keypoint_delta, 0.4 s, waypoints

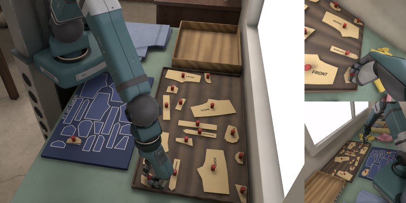R -6 710 470, -34 92 17, 70 37 -61, 7, tips 15 34 125, 24 55 125, 6 57 126. Base. Camera 738, 0 67 74, 100 0 0

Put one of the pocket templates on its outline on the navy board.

R500491500505502496495497504t500505499i500501500m500498500
